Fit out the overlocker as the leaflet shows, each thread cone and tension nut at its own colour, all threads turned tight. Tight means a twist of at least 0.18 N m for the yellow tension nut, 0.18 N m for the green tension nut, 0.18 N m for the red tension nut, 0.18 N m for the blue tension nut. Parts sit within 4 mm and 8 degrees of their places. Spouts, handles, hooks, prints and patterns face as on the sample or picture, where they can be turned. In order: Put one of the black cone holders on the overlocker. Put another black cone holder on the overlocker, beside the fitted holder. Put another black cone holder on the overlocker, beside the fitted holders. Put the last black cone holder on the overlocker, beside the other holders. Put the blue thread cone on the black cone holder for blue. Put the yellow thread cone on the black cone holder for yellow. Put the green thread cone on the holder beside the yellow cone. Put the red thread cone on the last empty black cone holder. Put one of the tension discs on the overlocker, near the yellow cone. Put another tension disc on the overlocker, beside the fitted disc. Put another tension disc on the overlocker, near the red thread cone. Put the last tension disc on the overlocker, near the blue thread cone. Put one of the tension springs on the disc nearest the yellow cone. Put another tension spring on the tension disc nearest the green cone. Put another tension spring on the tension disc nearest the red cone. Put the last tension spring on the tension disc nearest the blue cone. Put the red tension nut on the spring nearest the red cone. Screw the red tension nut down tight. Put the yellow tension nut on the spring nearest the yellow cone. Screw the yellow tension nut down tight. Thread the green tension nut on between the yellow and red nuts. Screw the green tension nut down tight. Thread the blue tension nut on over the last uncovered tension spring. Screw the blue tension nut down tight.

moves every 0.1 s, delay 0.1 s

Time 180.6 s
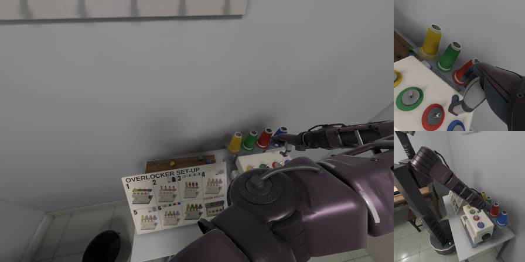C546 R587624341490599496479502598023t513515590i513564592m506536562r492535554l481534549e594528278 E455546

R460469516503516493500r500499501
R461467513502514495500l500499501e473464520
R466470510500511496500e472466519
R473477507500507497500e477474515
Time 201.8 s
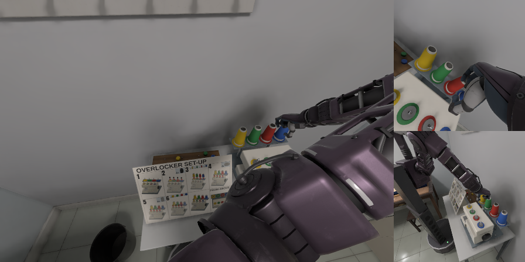C546 R591606348500600500480500598022t513515591i513563591m505536562r492534556l482533550e583512285 E455546

hold
hold
R487501500500497500500
R474503500500494500500
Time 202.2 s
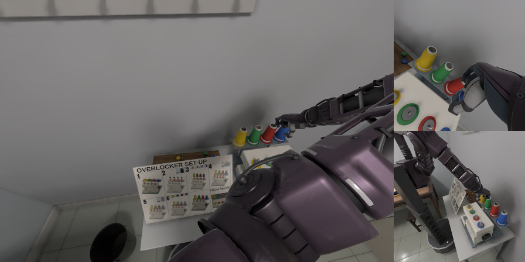C546 R590606348500600500479500598022t513515591i513563591m505536562r492534556l482533550e583512285 E455546

R458510500500490500500
R448517501501487500500
R442523501501485500500
R441524500501484501500
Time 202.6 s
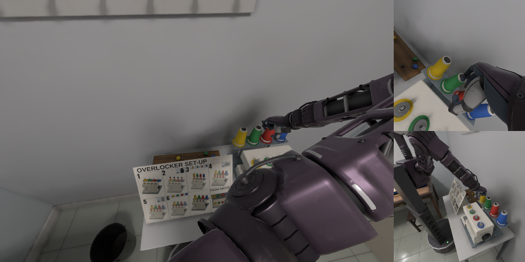C546 R573612349500600501464500593022t513515591i513563591m505536562r492534556l482533550e587516285 E455546

R441524499502484501500
R440525499502484501500
R441526502503486502500
R442528505502487502500
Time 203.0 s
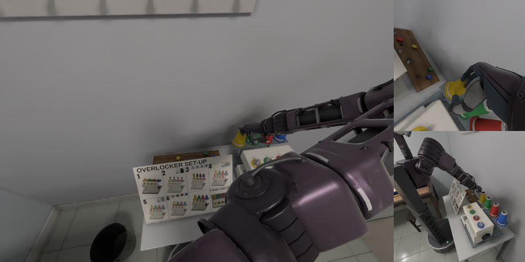C546 R551621349498600503446497584022t513515591i513563591m505536562r492534556l482533550e591529291 E455546

R444529509502489502500
R445531512501489501500
R445531514501490500500
R445530513501490500500
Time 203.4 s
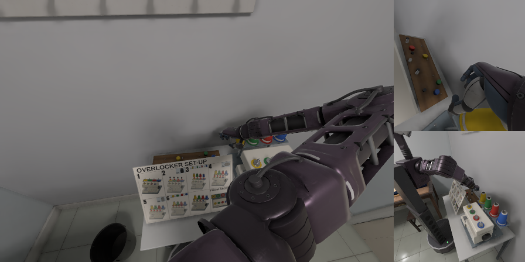C546 R531633353496600504435495576022t513515591i513563591m505536562r492534556l482533550e588546304 E455546

R445528512500489500500
R444527510500488500500
R443525507500486499500
R441522505500485499500
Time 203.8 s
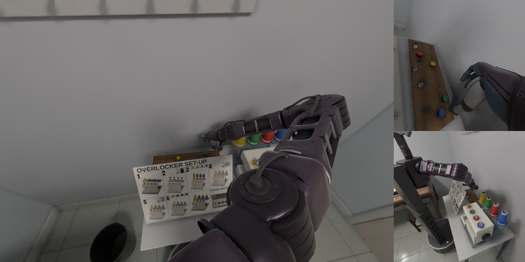C546 R507644357496600503422495562022t513515591i513563591m505536562r492534556l482533550e576559318 E455546

R440518502499483499500
R438517499499482499500
R439516495500481498500
R439517492500480498500
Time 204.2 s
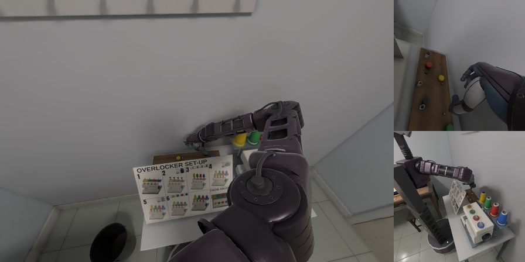C546 R487651357497600501411497545022t513515591i513563591m505536562r492534556l482533550e561569328 E455546

R441518489500481498500
R443520487500482499500e445514516
R445525484500484499500e442515512
R447529483500486499500
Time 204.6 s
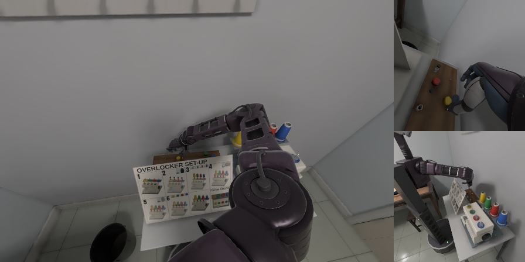C546 R466658352499600500403499523022t513515591i513563591m505536562r492534556l482533550e540575334 E455546

R450533480500489499500
R455534480500491500500
R465532483500493500500
R476526487501495500500
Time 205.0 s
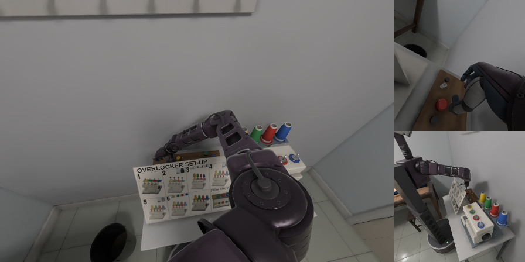C546 R449671346500600499400500510022t513515591i513563591m505536562r492534556l482533550e521585332 E455546

R487516492
hold
hold
hold
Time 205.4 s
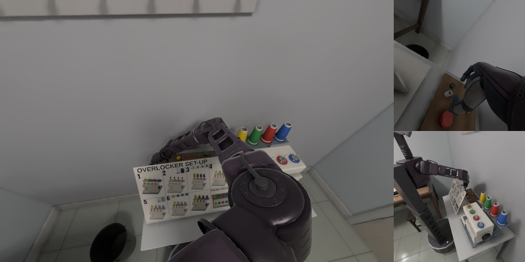C546 R445675344500600500400500508022t513515591i513563591m505536562r492534556l482533550e517588330 E455546

hold
hold
R501499499
hold
hold
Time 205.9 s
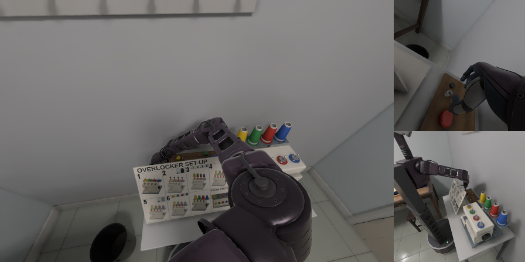C546 R446675344500600500400500508022t513515591i513563591m505536562r492534556l482533550e517588331 E455546

hold
R500507499t501504500i501495500
R500515500
R500520500
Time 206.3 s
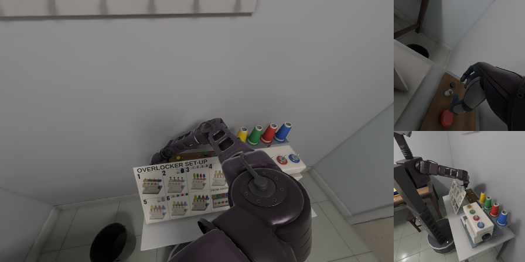C546 R446678344500600500400500508018t514518591i514560591m505536562r492534556l482533550e517591329 E455546

R500520500t500503500i500495500
R500517500
R500514500t500502500i500495501
R500508499t500503500i500495500
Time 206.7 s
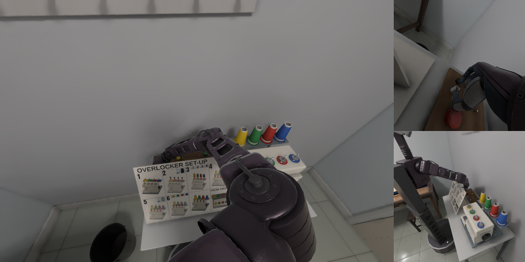C546 R446685345500600500400500508013t514521591i514555592m505536562r492534556l482533550e515598325 E455546

Ri501495500
Rt501503500i501494500
Rt501504500i501495500
Rt500504500i500495500
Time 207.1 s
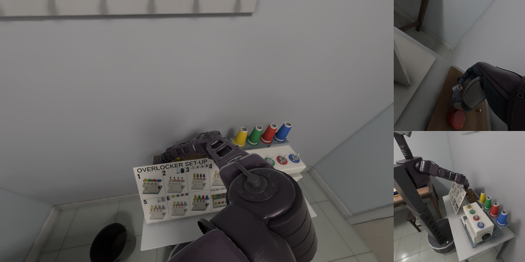C546 R446686345500600500400500508006t515524591i515549592m505536562r492534556l482533550e515599324 E455546

Rt500504500i501495500
Rt500499499i500499499
Rt500501498i500497497m500500499r500500499l500500499
Rt500502498i500497497m500500497r500500497l500500498
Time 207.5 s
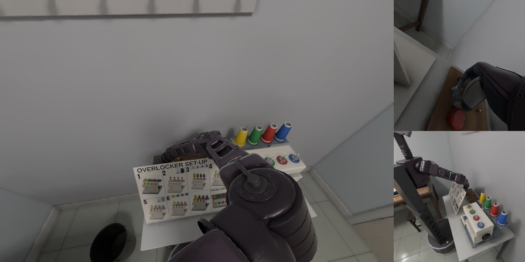C546 R446686345500600500400500508004t515525591i516547592m505536562r492534555l482533550e515599324 E455546

R502494499500499500500t500504499
R505483500500498500500m500500497l500500498
R513469501500496500500m500500497r500500498l500500498e521471519
R523457502500495500500r500500498e533462522
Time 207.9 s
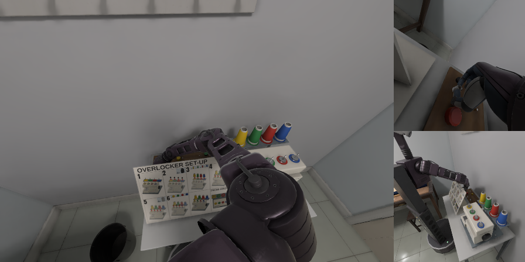C546 R448680345500600500400500505003t515526590i515547591m505536558r492534552l482533548e518594328 E455546

R533452503500494500500m500500498r500500498l501500498e543460520
R539451505500495500500e549463513
R543454507499498501500e551467507
R547458511499503501500m500501499r499501499l500501499
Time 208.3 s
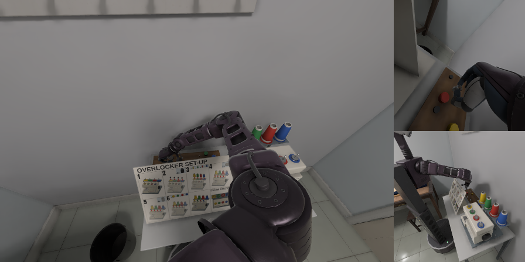C546 R461663347500600500400500499003t515526590i515547591m505536556r492534551l483533546e535580333 E455546

R550464513499508500500
R554470514500513500500
R556477511500517500500
R558481507500519501500
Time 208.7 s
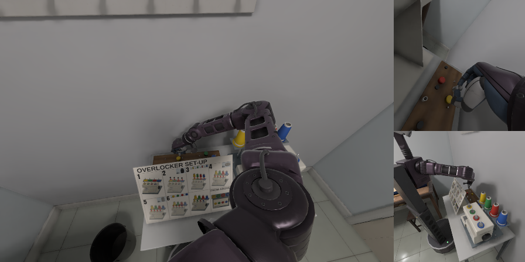C546 R481651353499600500401499514004t515526590i515547591m505537555r491535550l482534545e555569331 E455546

R560484500500519501500
R560486494500518501500
R559486489500516501500
R558487485500514502500
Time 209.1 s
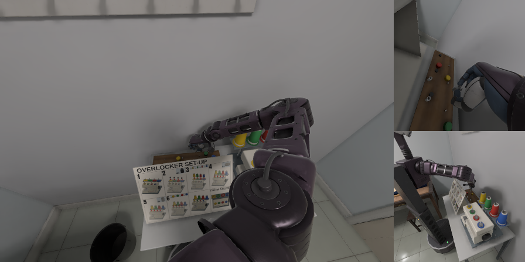C546 R504646352497600501407497537004t515526590i515547591m505537555r491535550l482534545e573561321 E455546

R558486483501513502500
R558486481501512501500
R556485479501511501500
R555485478500511501500
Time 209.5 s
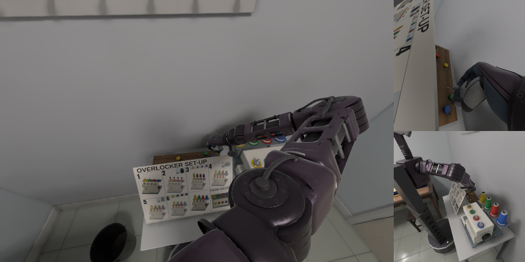C546 R526640346495600503415495552004t515526590i515547591m505537555r491535550l482534545e587551306 E455546

R555483479500511501500
R554480480500512500500
R552476482500512499500e500451477
R551472485499513499500e491447485
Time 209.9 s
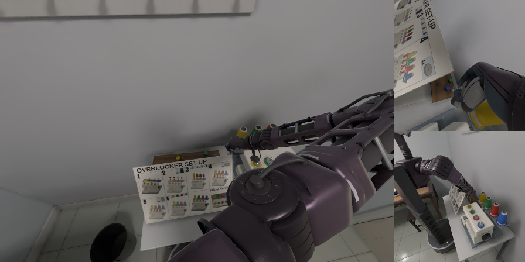C546 R547633339495600504424493564004t515526590i515547591m505537555r491535550l482534545e592537293 E455546

R552472488498513498500e484448492
R553476490498512498500
R556484491498510498500
R558492491499508499500
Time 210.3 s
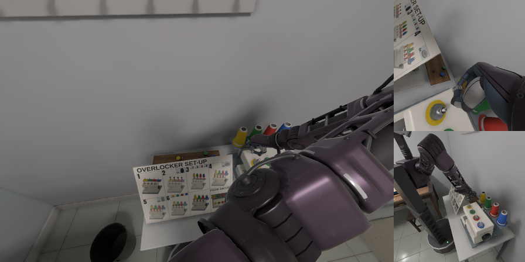C546 R568623335498600503435496576004t515526590i515547591m505537555r491535550l482534545e587520290 E455546

R553500492499506500500
R542506493500504500500
R526508495500503499500
R511505498
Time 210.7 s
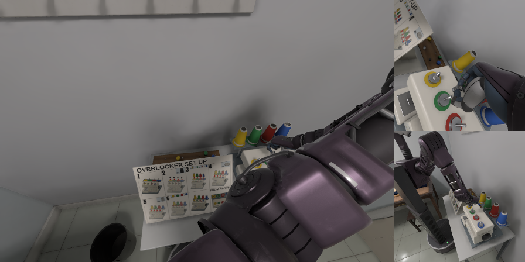C546 R585624332498600503439496579004t515526590i515547591m505537555r491535550l482534545e586521291 E455546

hold
R498500500
hold
hold
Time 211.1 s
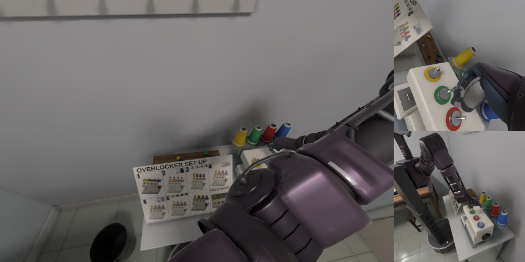C546 R586625332498600503440497580004t515526590i515547591m505537555r491535550l482534545e587521292 E455546

hold
R498500500
hold
R497500501
R498500501
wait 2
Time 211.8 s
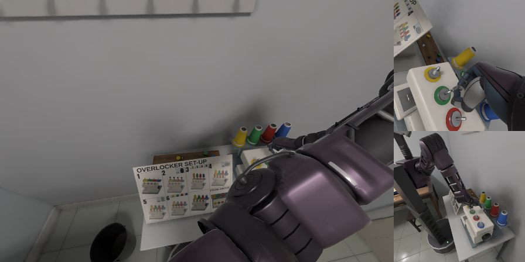C546 R585625332498600503440497580004t515526590i515547591m505537555r491535550l482534545e587522292 E455546

R498501498
R498503498
R498507498t501503498i500497500
R498511500
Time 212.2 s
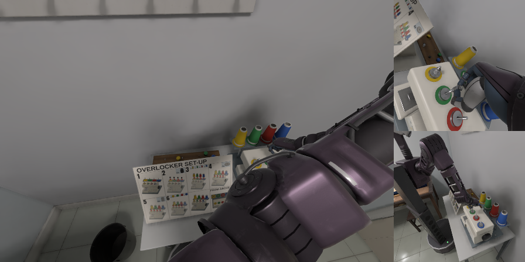C546 R585626332498600503440497580004t515526590i515547592m505537555r491535550l482534545e587523292 E455546

R498517500
R499521500t501504499i501496498
R498519500
R499513500500500500500
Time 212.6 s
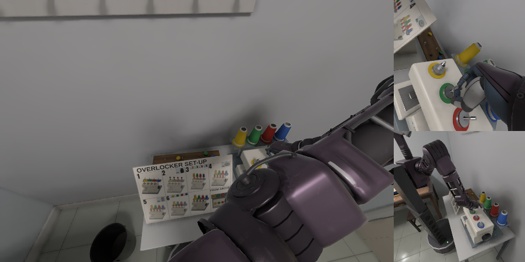C546 R585633332498600503440497580003t515526590i516547592m505537555r491535550l482534545e589529293 E455546

hold
R498502499
hold
hold
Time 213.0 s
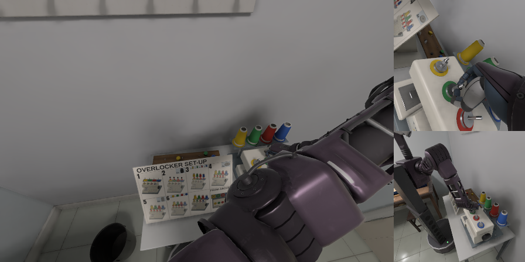C546 R585635331498600503440497580003t516526590i516547592m505537555r491535550l482534545e590530294 E455546

hold
R499499500500499500500t500502499i500498499
Rt499500500i500499500
R499500500500498500500t500498500i500502500
R498500500500498500500t500496500i500504500
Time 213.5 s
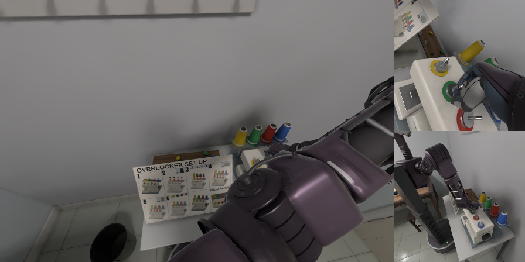C546 R585635331498600503439497579004t515526590i515548593m505537555r491535550l482534545e590530294 E455546

R499500500500498500500t500490500i499513499m500500502r500500501l500500501
R498498500t498487501i498516499m500499504r500500503l500499503
R497491500500501500500t498492501i498512499m500500505
R495483500499503500500t499498500m500500504r500500503l500499503
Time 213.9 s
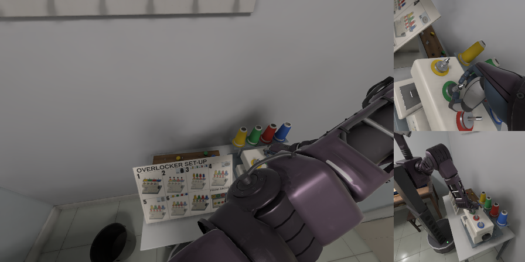C546 R585634331498600502438497578023t514514591i514563592m505537559r491534552l482533547e589529294 E455546

R490477501499503500500m500500503
R482476503498502500500r500500502
R469478506497502501500l501500501
R456483509496502502500
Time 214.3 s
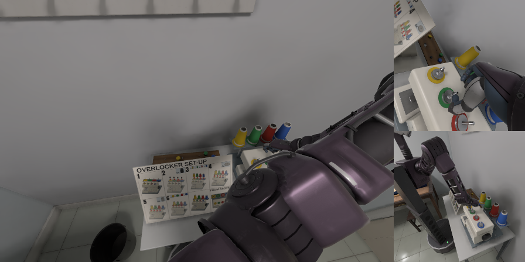C546 R581627332498600501440498580023t514515591i513564591m505537562r491534554l482533549e586521292 E455546

R447497512496500503500r500500501
R444511514496499504500
R445523515496497504500
R448527516496496503500
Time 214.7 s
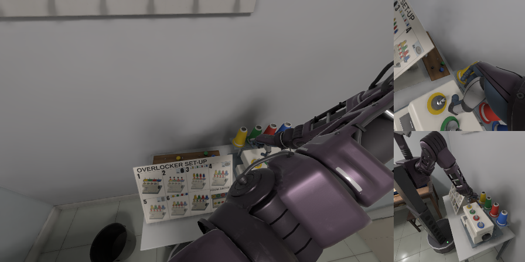C546 R562627337494600495441500580022t514515591i513564591m505537562r491534555l482533550e587525295 E455546

R448528516497494502500
R447527516497494502500
R446526516497494502500
R446525516497494501500
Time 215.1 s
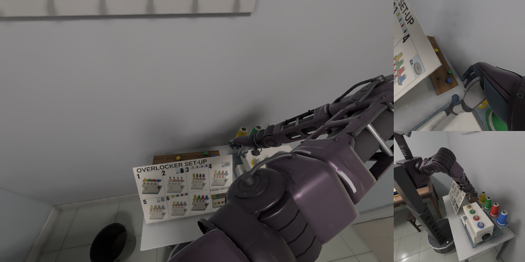C546 R543637343491599490435502576022t514515591i513564591m505537562r491534555l482533550e588542302 E455546

R445524516497494501500
R444524516496494500500
R444523515496495500500
R443523514496496500500
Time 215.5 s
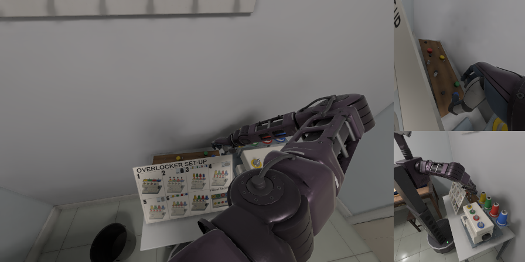C546 R522647349491598484429505570022t514515591i513564591m505537562r491534555l482533550e580557315 E455546

R444523512495498500500
R445526508495498500500
R447529501495497500500
R450533495496496500500
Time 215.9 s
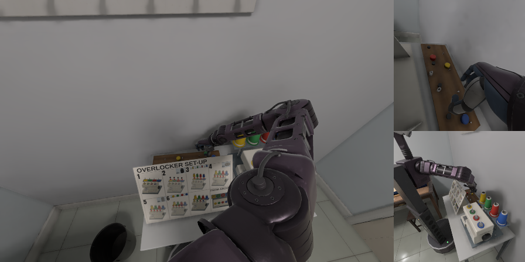C546 R499658352492597476426511566022t514515591i513564591m505537562r491534555l482533550e565568326 E455546

R453536489496496500500e455529516
R458537487497496500500
R467533487498496500500
R478527489498496500500
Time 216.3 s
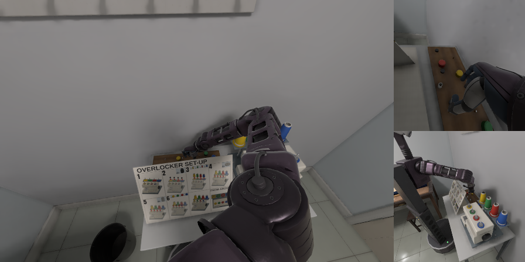C546 R484671348494595471422514562022t514515591i513564591m505537562r491534555l482533550e549579330 E455546

R489516493
hold
hold
hold
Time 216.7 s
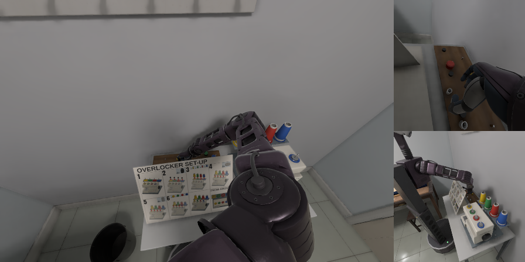C546 R481676347494595469421515560022t514515591i513564591m505537562r491534555l482533550e544582331 E455546

hold
hold
R500499498
R501499498
hold
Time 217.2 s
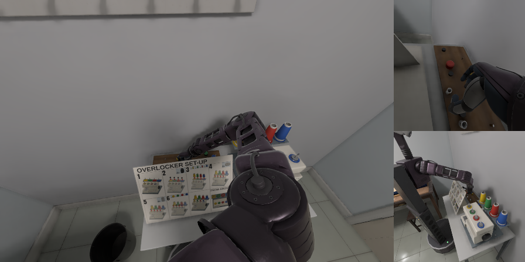C546 R481675347494595469421514560022t514515591i513564591m505537562r491534555l482533550e544582331 E455546

hold
hold
R498507496t500504500i501495500
R497514494
R496520493t500504500i501495500
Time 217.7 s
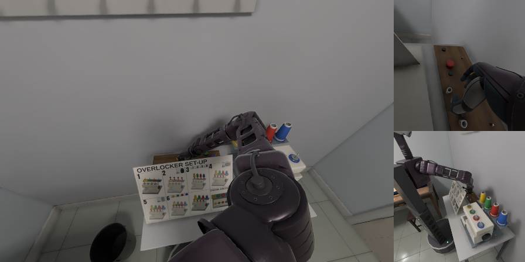C546 R481677346494595469421514560020t514517591i514562591m505537562r491534555l482533550e543583330 E455546

R495520494t500503500i500495500
R496518495i500495500
R497513496501500500500t500502500i500495500
R498507497t500502500i500495500
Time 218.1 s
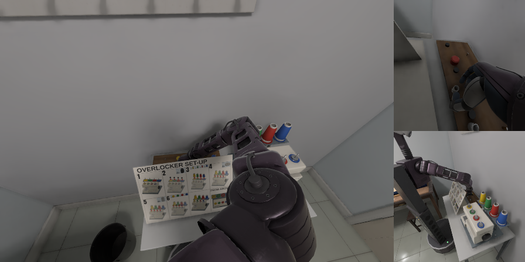C546 R480684344494595469421514560013t514521591i514556591m505537562r491534555l482533550e539588329 E455546

Rt501503500i501495500
Rt501503500i501495500
Rt501504500i501495500
Rt500504500i500495500
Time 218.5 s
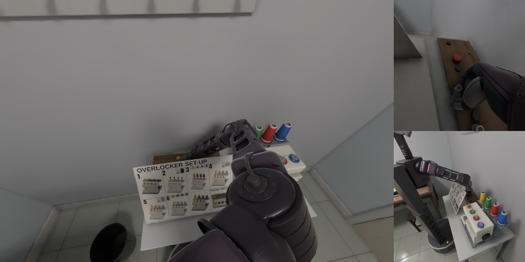C546 R479686344494595470421514560007t515524591i515550592m505537562r491534555l482533550e539589329 E455546

Rt500504500i500495500
Rt500500499i500499499
Rt500502498i501497498m500500499r500500498l500500499
Rm500500497l500500498
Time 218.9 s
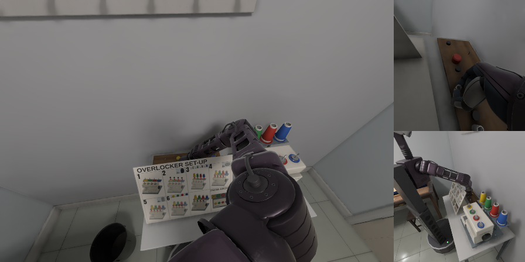C546 R479685344494595470421514560004t515525591i515548592m505537562r491534555l482533550e539589329 E455546

R502494499t500504498i500496498r500500498
R505484500500501501500t500503499m500500497r500500498l500500498
R513471502m500500497r500500498l501500498
R522461505501502501500r500500498
